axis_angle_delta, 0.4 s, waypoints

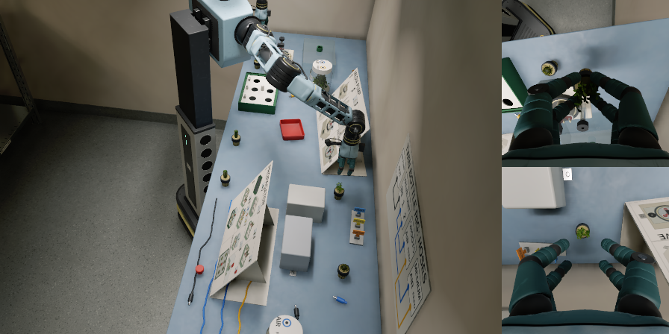R 207 -680 175, 0 1 -100, 61 79 1, 43, tips 19 -30 131, 19 30 131, -19 29 131, -19 -30 131. L 450 356 167, 0 0 -100, 72 70 0, 11, tips 19 14 130, 19 -14 130, -19 -13 130, -19 14 129. Base. Camera -742 -1564 1425, 36 60 -71, 87 -50 2

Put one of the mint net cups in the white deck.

right position: -0.3 -1.1 -6.4; rotation: -0.98 0.20 0.04 0.8; index: 0.0 0.0 0.0; middle: 0.0 0.0 0.0; ring: 0.0 0.0 0.0
left position: 0.0 0.0 0.0; gripper: 0.0; thumb: -0.1 -0.7 -0.3; index: 0.0 1.2 -0.5; middle: 0.0 1.1 -0.5; ring: 0.0 -1.2 -0.5
base: 0.0 0.0 0.0
